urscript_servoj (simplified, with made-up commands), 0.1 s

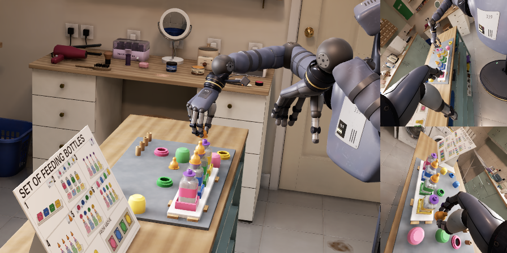R joints 72 98 -74 122 100 -52 -15, 412 -371 139, 0 -1 -100, 80 60 -1, 18, tips 15 31 124, 23 64 125, 7 64 125, -10 41 57, -22 41 52. L joints 95 64 -55 116 127 -89 -21, 370 200 342, 0 0 -100, -9 100 0, 96, tips 15 12 123, 21 -106 124, 4 -106 125, -13 -107 122, -28 -104 102. Torso joints 663. Camera 1022 1429 784, -29 -91 -32, -96 28 7
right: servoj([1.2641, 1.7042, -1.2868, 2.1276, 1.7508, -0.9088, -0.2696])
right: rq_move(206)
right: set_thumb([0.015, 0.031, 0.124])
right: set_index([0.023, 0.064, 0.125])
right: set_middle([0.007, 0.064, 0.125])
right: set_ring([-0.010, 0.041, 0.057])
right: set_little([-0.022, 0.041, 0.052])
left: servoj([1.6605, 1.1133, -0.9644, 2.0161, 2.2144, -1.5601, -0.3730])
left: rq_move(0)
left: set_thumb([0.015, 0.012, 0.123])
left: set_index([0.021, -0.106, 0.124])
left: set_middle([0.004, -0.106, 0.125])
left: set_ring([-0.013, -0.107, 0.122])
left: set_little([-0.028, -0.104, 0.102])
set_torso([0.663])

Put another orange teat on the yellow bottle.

right: servoj([1.2889, 1.6233, -1.2172, 2.1794, 1.6906, -0.9828, -0.1044])
right: rq_move(246)
right: set_thumb([0.016, 0.037, 0.123])
right: set_index([0.023, 0.061, 0.124])
right: set_middle([0.007, 0.061, 0.123])
right: set_ring([-0.011, 0.042, 0.056])
right: set_little([-0.021, 0.041, 0.052])
